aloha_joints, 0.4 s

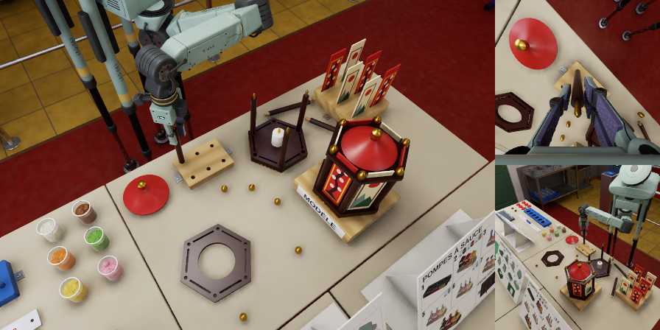R joints -20 113 72 113 62 96 59, 526 -275 158, 0 0 -100, -39 92 0, 23. Torso joints 583. Base. Camera 1018 -648 902, -30 46 -84, 82 57 2
[-0.355, 1.970, 1.265, 1.978, 1.084, 1.674, 1.027, 0.19, 0.583, 0.000, 0.000, 0.000]

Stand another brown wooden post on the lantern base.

[-0.355, 1.971, 1.263, 1.977, 1.082, 1.675, 1.028, 0.00, 0.583, 0.000, 0.000, 0.000]
